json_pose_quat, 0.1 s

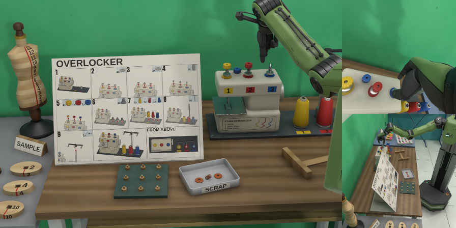R 563 -574 267, 0 0 -100, 28 -96 0, 21, tips 15 22 125, 15 72 125, 6 43 74, -10 41 66. Base. Camera -72 757 856, 54 -69 -48, -80 -60 -3
{"arm": {"position": [0.563, -0.574, 0.267], "rotation": [0.001, -0.990, -0.143, 0.001], "gripper": 0.021, "thumb": [0.015, 0.022, 0.125], "index": [0.015, 0.072, 0.125], "middle": [0.006, 0.043, 0.074], "ring": [-0.010, 0.041, 0.066]}, "base": [0.000, 0.000, 0.000]}

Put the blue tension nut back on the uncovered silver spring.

{"arm": {"position": [0.600, -0.559, 0.277], "rotation": [0.001, -0.973, -0.229, 0.001], "middle": [0.006, 0.043, 0.075], "ring": [-0.010, 0.041, 0.065]}}
